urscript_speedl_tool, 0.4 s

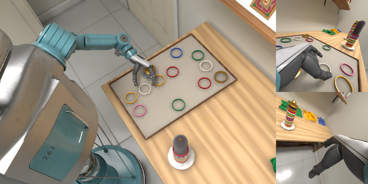R -98 814 -210, 0 100 0, 97 0 -24, 96, tips 15 -12 123, 21 106 124, 4 106 125. L -136 1069 614, -5 60 -80, -100 0 6, 44, tips 15 -6 124, 15 -87 126, 6 -44 74. Base. Camera 1119, -14 87 47, 99 15 0

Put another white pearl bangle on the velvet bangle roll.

speedl(in_tool([0.000, 0.000, 0.000, 0.00, 0.00, 0.00]), a=5) # right
rq_move(0) # right
set_thumb([0.000, 0.000, 0.000]) # right
set_index([0.000, 0.000, 0.000]) # right
set_middle([0.000, 0.000, 0.000]) # right
speedl(in_tool([-0.017, 0.008, 0.006, 0.00, 0.00, 0.00]), a=5) # left
rq_move(138) # left
set_thumb([0.000, 0.000, 0.000]) # left
set_index([0.000, 0.000, 0.000]) # left
set_middle([0.000, 0.000, 0.000]) # left
set_base([0.000, 0.000, 0.000])
